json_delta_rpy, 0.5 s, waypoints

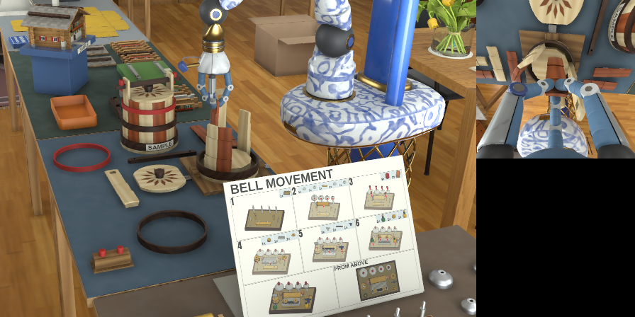R 445 -30 212, -2 4 -100, -59 -80 -2, 7, tips 0 -11 144, 7 4 144, -14 7 146. Base. Camera 1337 1449 899, -50 -75 -44, -84 53 4

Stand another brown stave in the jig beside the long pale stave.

{"arm": {"position": {"x": 12.0, "y": -37.8, "z": -6.7}, "rotation": {"roll": -1.4, "pitch": 1.4, "yaw": -55.5}, "grip": 0.00, "thumb": {"thumb_x": -1.0, "thumb_y": 5.0, "thumb_z": -2.7}, "index": {"index_x": -5.0, "index_y": 5.0, "index_z": -1.0}, "middle": {"middle_x": 14.0, "middle_y": -12.0, "middle_z": -10.0}}, "base": {"forward": 0.2, "left": -0.1, "turn_left": 0.0}}
